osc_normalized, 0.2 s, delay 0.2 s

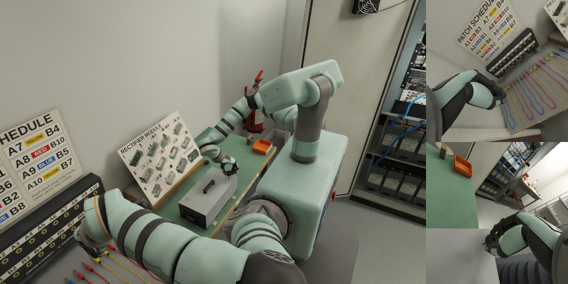R 363 -254 140, 0 0 -100, -71 -71 0, 20, tips 13 22 104, 21 54 105, 6 55 105. L 300 442 463, 0 0 -100, -99 -17 0, 0, tips 12 -35 104, 20 -41 105, 5 -42 105. Base. Camera -121 598 995, 46 -69 -57, -85 -53 -4

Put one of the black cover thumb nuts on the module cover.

[0.000, 0.001, -0.013, 0.000, 0.000, 0.000, 0.88, 0.000, 0.000, 0.000, 0.000, 0.000, 0.000, 0.000, 0.000, 0.000, 0.000, 0.000, 0.000, 0.000, 0.000, 0.000, 1.00, 0.000, 0.000, 0.000, 0.000, 0.000, 0.000, 0.000, 0.000, 0.000, 0.000, 0.000, 0.000]
